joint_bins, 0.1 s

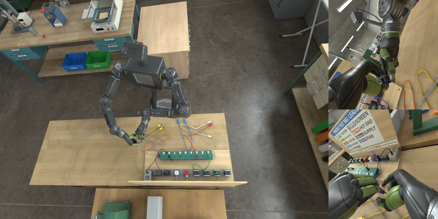R joints 63 20 -67 69 104 -49 31, 541 73 133, -48 74 -48, 88 41 -25, 21, tips 15 22 124, 15 72 125, 6 43 74, -10 40 66, -21 39 59. L joints 85 37 -103 119 15 -73 72, 532 89 149, 47 17 -87, -83 41 -37, 2, tips 15 -36 124, 23 -54 125, 7 -51 125, -10 -43 56, -22 -42 51. Torso joints 466. Base. Camera 818 578 1492, -38 -26 -89, -29 95 -15

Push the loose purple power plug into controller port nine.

129 129 129 127 129 126 126 56 128 128 128 128 128 128 128 128 128 128 128 128 128 128 128 128 128 128 128 128 128 128 0 128 128 128 128 128 128 128 128 128 128 128 128 128 128 128 128 128 128 128
